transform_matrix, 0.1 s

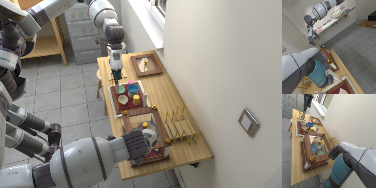R 628 -560 236, 0 -1 -100, 71 71 -1, 90, tips 21 3 153, 34 113 154, 9 113 155. L 585 -96 275, 0 1 -100, 3 100 1, 6, tips 21 -38 153, 24 -73 155, 9 -55 79. Base. Camera 479 -1037 1067, 19 69 -70, 97 -25 1
right matrix: -0.709 0.705 0.000 0.628 0.705 0.709 -0.007 -0.560 -0.005 -0.005 -1.000 0.236; gripper: 0.090; thumb: 0.021 0.003 0.153; index: 0.034 0.113 0.154; middle: 0.009 0.113 0.155
left matrix: -1.000 0.030 -0.005 0.585 0.030 0.999 0.011 -0.096 0.005 0.010 -1.000 0.275; gripper: 0.006; thumb: 0.021 -0.038 0.153; index: 0.024 -0.073 0.155; middle: 0.009 -0.055 0.079
base: 0.000 0.000 0.000

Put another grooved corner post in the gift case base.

left matrix: -1.000 -0.003 0.001 0.584 -0.003 1.000 0.000 -0.108 -0.001 0.000 -1.000 0.266; gripper: 0.000; thumb: 0.022 -0.045 0.151; index: 0.025 -0.066 0.153
